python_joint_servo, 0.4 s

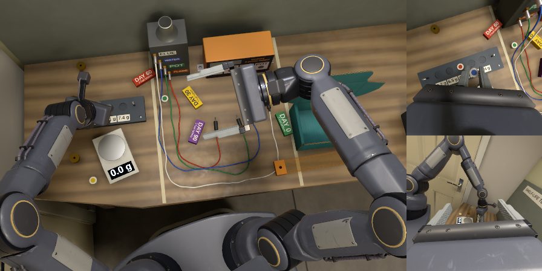R joints -9 -3 -15 111 61 80 47, 365 -97 1231, 11 98 -17, 91 -3 42, 110. L joints -7 32 -2 100 -10 27 155, 554 131 937, 37 -26 -89, -57 -82 0, 21. Torso joints 501. Base. Camera 109 -14 1965, 26 -9 -96, -32 -95 0
right.servo_j([-0.154, -0.053, -0.258, 1.930, 1.066, 1.398, 0.823])
right.gripper.move(0.110)
left.servo_j([-0.125, 0.565, -0.035, 1.744, -0.176, 0.463, 2.703])
left.gripper.move(0.021)
torso.move(0.501)
base.move(0.000, 0.000, 0.000)

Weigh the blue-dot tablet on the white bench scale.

right.servo_j([-0.154, -0.052, -0.257, 1.928, 1.067, 1.397, 0.825])
left.servo_j([-0.063, 0.419, -0.012, 2.072, -0.229, 0.291, 2.689])
left.gripper.move(0.018)
